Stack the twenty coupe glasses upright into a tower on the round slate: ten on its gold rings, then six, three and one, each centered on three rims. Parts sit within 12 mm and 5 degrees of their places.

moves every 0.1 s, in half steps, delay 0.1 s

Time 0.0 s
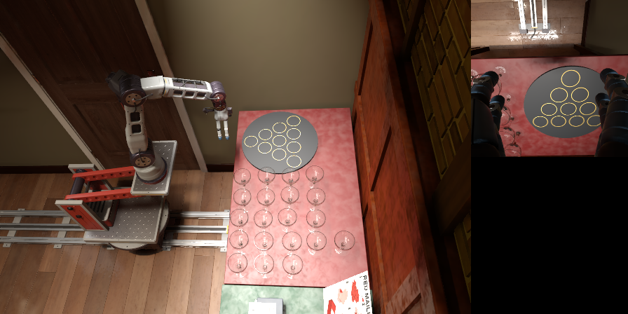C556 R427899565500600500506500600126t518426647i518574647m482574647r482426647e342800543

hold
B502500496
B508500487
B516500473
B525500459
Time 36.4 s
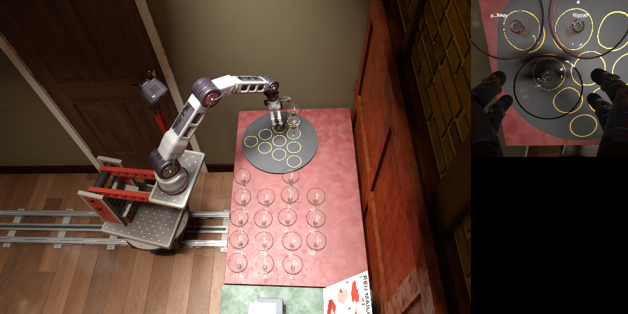C556 R495935606514599499495500400110t518436647i518562647m482562647r482437647e416831560

R506450447500484500500i500501500
R511468414500480500500
R512482396501476502500
R511486392500474500500
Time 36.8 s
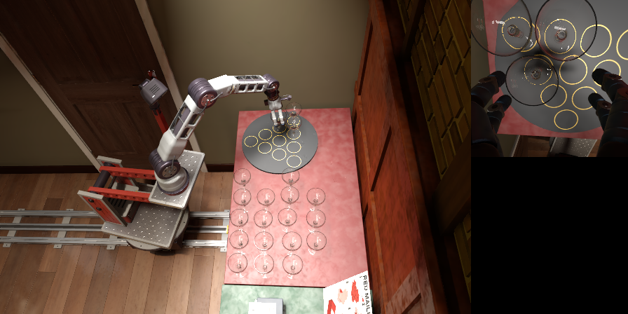C556 R496925596514599501505500400111t518436647i518563647m482563647r482437647e413825553

R513492390500474500500
R513496390500474500500
R513500390498472501500
R511502392498470501500
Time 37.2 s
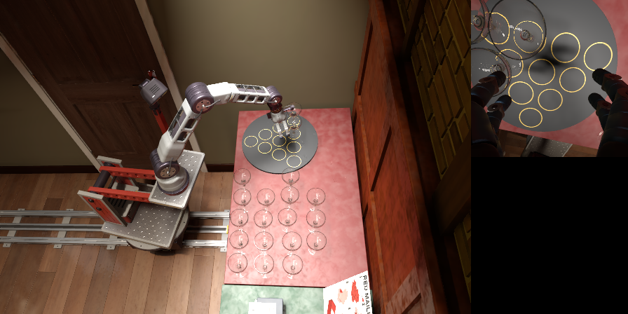C556 R498923574514599504523500403111t518436647i518563647m482563647r482437647e411820541

R512504393500470500500
R513508390500472500500
R513510390500472500500
R513516390500472500500
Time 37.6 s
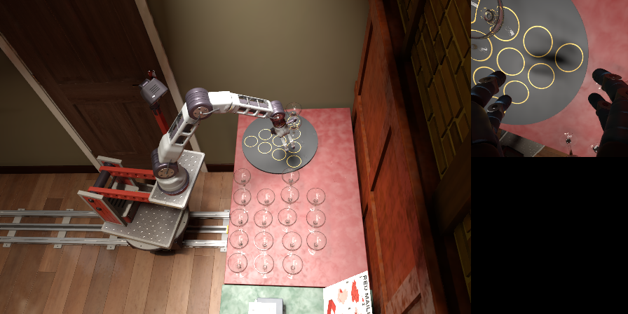C556 R500924555513599506541500409111t518436647i518563647m482563647r482437647e412818531

R512518393500474500500
R512518393499476498500
R512518396499478498500
R512518399498478501500
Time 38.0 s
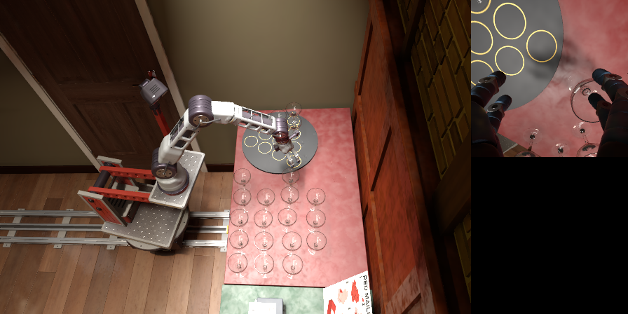C556 R503928531511599509559500419111t518436647i518563647m482563647r482437647e415819521

R510516413498482501500
R508510433500488500500
R505508455500494500500
R503506472500496500500
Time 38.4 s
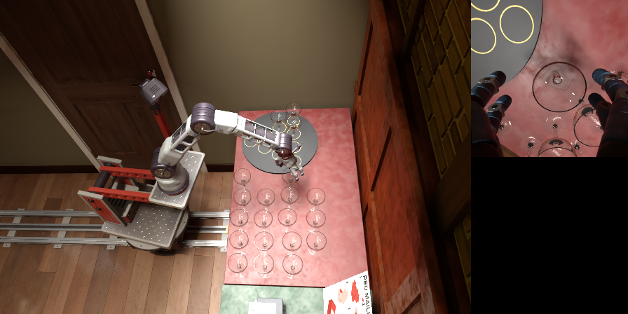C556 R505931513510599510568500427111t518436647i518563647m482563647r482437647e418821513

R502502486
hold
hold
R501502502t500501500
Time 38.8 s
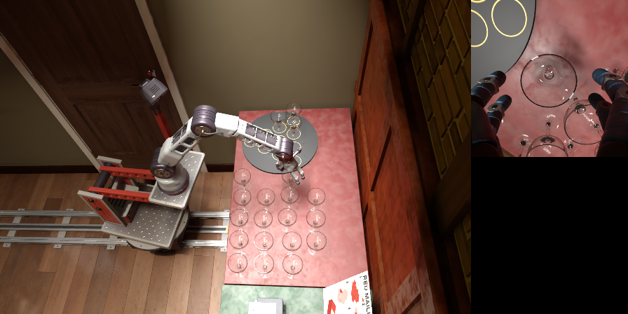C556 R505931509510599510570500428111t518436647i518563647m482563647r482437647e418822511

R500512503t500504500i500497500m500497500r500504500
R500526503t500508500i500493500m500493500r500507500
R498534501t500510500i500490500m500490500r500510500
R500534500t500509500i500489500m500489500r500511500
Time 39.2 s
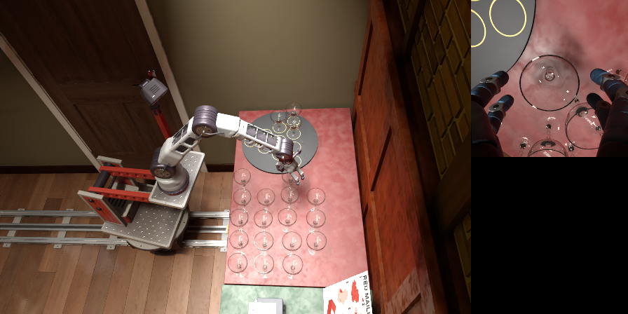C556 R505934510510599510570500428102t518442647i518559647m482559647r482441647e419823511

R500526500t500507500i500489500m500489500r500511500
R500518500t500505500i500489500m500489500r500512500
R500510500t500505500i500489500m500489500r500510500
Rt500506500i500495500m500495500r500505500
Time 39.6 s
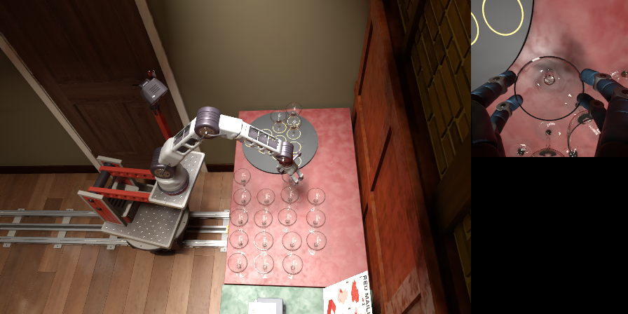C556 R506939510510599510570500428080t518450647i518546647m482546647r482454647e422825511

Rt500507500i500501500m500501500r500499500
Rt500498500i500496500m500496500r500504500
Rt500502500i500488499m500488499r500512499
Rt500507500i500480498m500480498r500518498
Rt500510500m500481498r500519498
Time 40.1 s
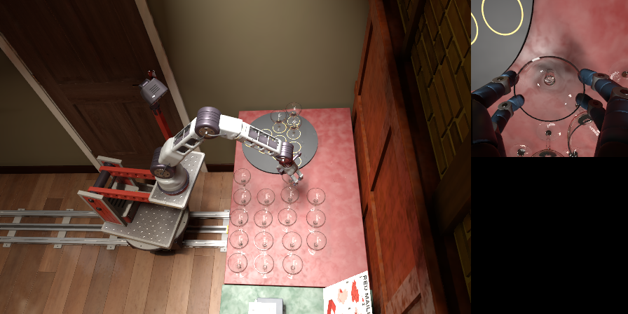C556 R506940510510599510570500428076t518452647i518544647m482545647r482456647e422825511

R500494500m500483498
R500484500
R499466506
R499450511
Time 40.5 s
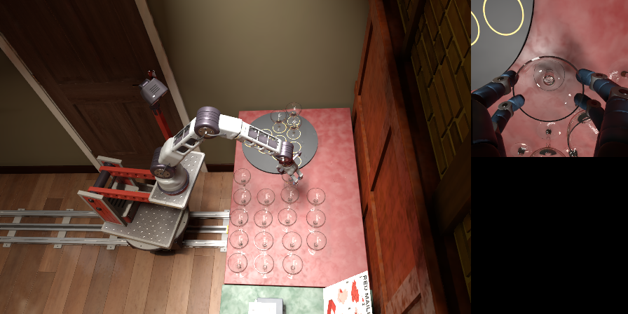C556 R505938510510599510570500428074t519452647i518542647m482543647r482456647e421824511

R495448535500496500500
R489464567500494500500
R486482595500492500500
R484492605500492500500
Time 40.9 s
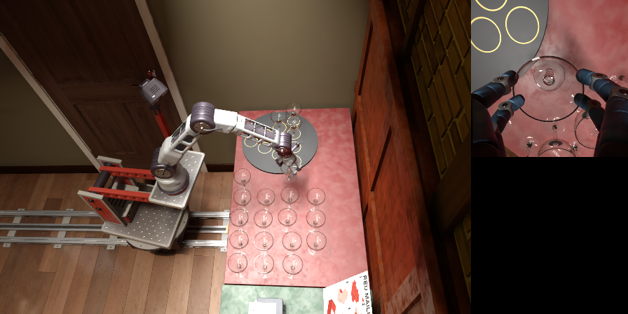C556 R504929519510599510572500430074t519452647i518542647m482543647r482456647e417820514

R481496605500490500500
R481498605500490500500
R484500605500490500500
R484502605500490500500
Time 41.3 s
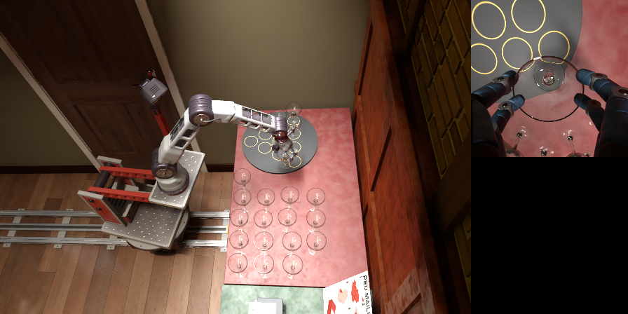C556 R500929540509599510576500435074t519452647i518542647m482543647r482456647e415819523

R482502603500490500500
R481502605501490502500
R482502603501490502500
R484502602502492499500
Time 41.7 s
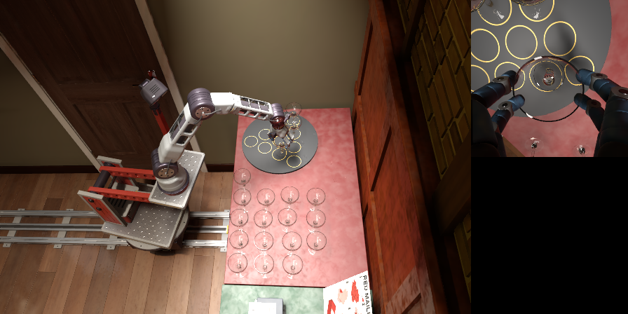C556 R497929559508599511580500440074t519452647i518542647m482543647r482456647e414819533

R485502594502492499500
R487504580
R491508553
R496512527
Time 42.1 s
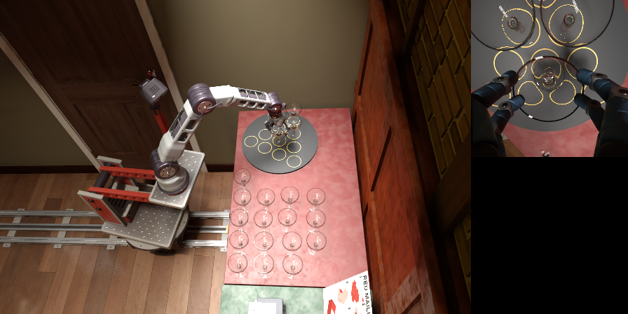C556 R494930579508599511583500444074t519452647i518542647m482543647r482456647e413821541

R499512508
hold
R500502500500498500500
hold
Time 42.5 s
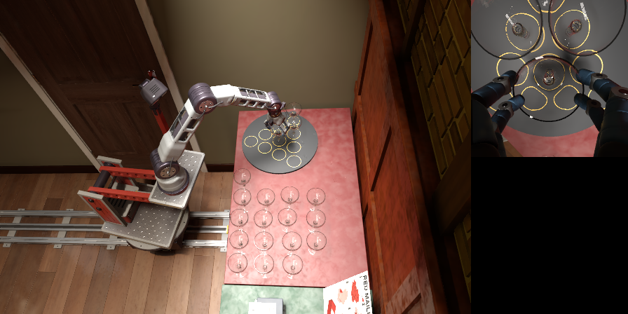C556 R494932581508599512583500444074t519452647i518542647m482543647r482456647e414822543

hold
R501510502
R502520503
R502522503
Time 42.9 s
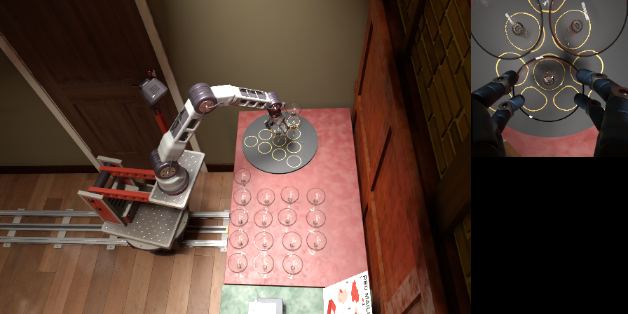C556 R494934581508599512583500445074t519452647i518542647m482543647r482456647e414822544

R501514502
hold
R500502500
hold
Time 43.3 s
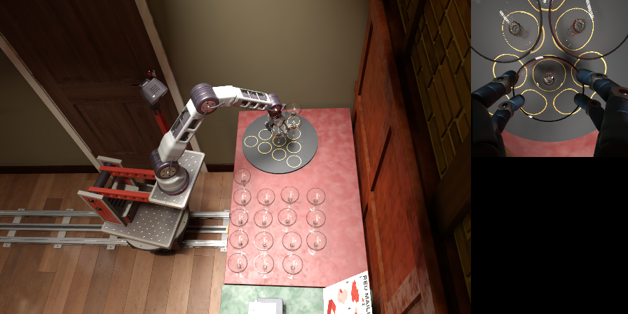C556 R494937582508599512583500445074t519452647i518542647m482543647r482456647e416824544

hold
R500500500t500505500i500492500m500492500r500510500
R500502500t500501500i500500501m500500501r500500501
Rt500499500i500501500m500501500r500499500
hold
Rt500499500i500500499m500500499r500499499
Rt500499500i500501500m500501500r500499500
Rt500495500i500505500m500505500r500495500
Rt500492500i500512500m500512500r500491500
